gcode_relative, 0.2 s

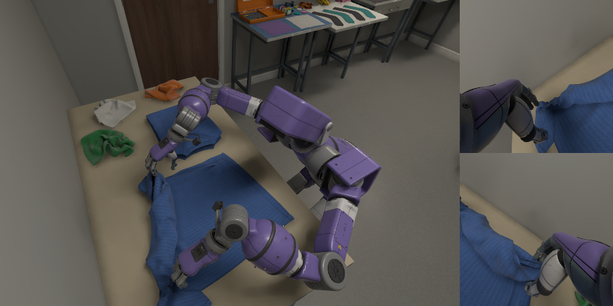R 613 -194 936, 9 0 -100, 100 0 9, 52, tips 15 13 124, 21 80 125, 4 81 126, -12 81 122. L 664 186 932, 9 0 -100, -100 0 -9, 51, tips 15 -14 125, 21 -80 126, 4 -80 125, -13 -80 122. Base. Camera 715 466 1697, -34 -59 -73, -87 48 2

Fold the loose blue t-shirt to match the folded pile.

T1 G91 G1 X0.0 Y0.0 Z0.0 A0.0 B0.0 C0.0 S51.4
M100 (base) -20.8 -1.9 0.0
